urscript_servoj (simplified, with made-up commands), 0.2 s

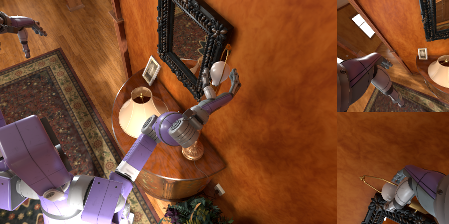R joints 101 16 30 110 -6 -93 66, 404 -483 703, 96 14 26, 15 -99 0, 69, tips 15 5 125, 21 88 126, 4 88 125, -13 89 122. L joints 146 25 -68 52 80 -115 27, 447 193 635, 0 0 -100, -100 0 0, 96, tips 15 12 123, 21 -106 124, 4 -106 125, -13 -107 122. Torso joints 525. Camera -82 -401 1246, 50 8 -87, 20 -98 3
right: servoj([1.7652, 0.2738, 0.5233, 1.9171, -0.1023, -1.6211, 1.1556])
right: rq_move(72)
right: set_thumb([0.015, 0.005, 0.125])
right: set_index([0.021, 0.088, 0.126])
right: set_middle([0.004, 0.088, 0.125])
right: set_ring([-0.013, 0.089, 0.122])
left: servoj([2.5533, 0.4372, -1.1831, 0.9137, 1.3971, -2.0098, 0.4653])
left: rq_move(0)
left: set_thumb([0.015, 0.012, 0.123])
left: set_index([0.021, -0.106, 0.124])
left: set_middle([0.004, -0.106, 0.125])
left: set_ring([-0.013, -0.107, 0.122])
set_torso([0.525])

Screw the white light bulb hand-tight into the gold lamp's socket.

right: servoj([1.8730, 0.3260, 0.6744, 1.7703, 0.1522, -1.7648, 1.0639])
right: rq_move(73)
right: set_index([0.021, 0.089, 0.126])
left: servoj([2.5535, 0.4363, -1.1834, 0.9127, 1.3966, -2.0095, 0.4649])
